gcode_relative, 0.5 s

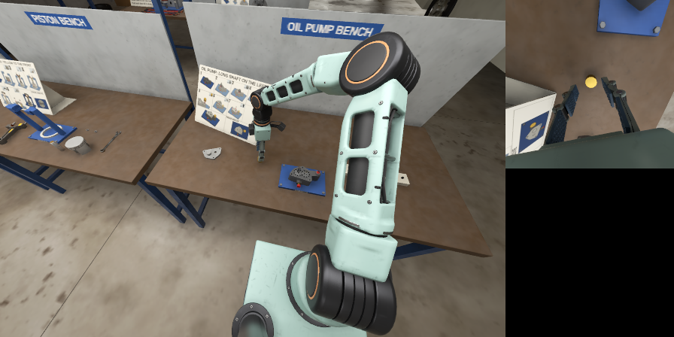R 514 233 58, -1 0 -100, -94 -33 1, 56. Base. Camera -10 151 672, 56 13 -82, 22 -98 0

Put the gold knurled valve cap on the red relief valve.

G91 G1 X-2.3 Y-3.7 Z-21.9 A0.0 B0.0 C0.0 S42.0
